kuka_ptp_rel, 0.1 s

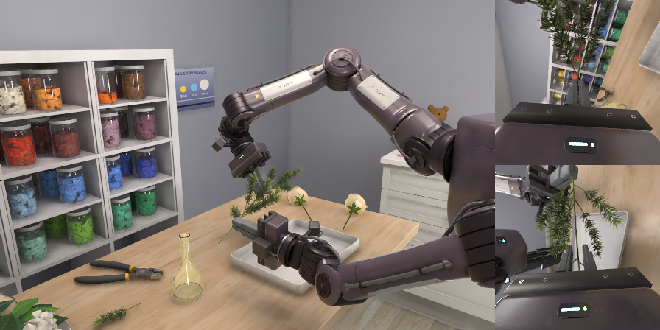R joints -20 131 -15 80 -66 88 59, 385 -466 183, -7 70 -71, 44 -62 -65, 18. L joints 91 -15 -129 72 39 -26 -163, 501 -358 161, 41 -90 11, -6 -15 -99, 2. Torso joints 736. Camera 812 386 532, -39 -88 -28, -91 42 -2

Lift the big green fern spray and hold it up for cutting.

R: PTP_REL {A1 -1.06, A2 2.15, A3 -1.70, A4 -1.35, A5 1.39, A6 3.00, A7 -0.57}
L: GRIP(0.0)
